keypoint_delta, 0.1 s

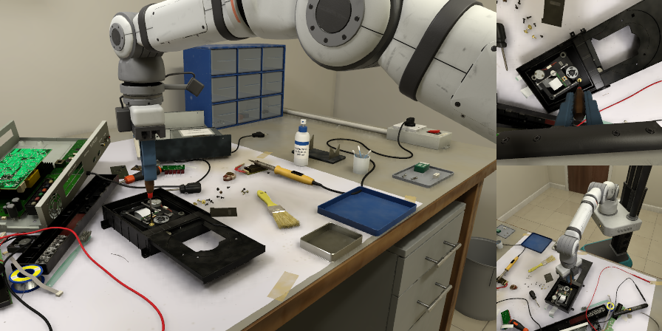R -171 238 641, 0 100 1, 38 1 -93, 15. Camera 363, 0 33 94, 100 -1 0

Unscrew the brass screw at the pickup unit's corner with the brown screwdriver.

R499500499518501494485501507
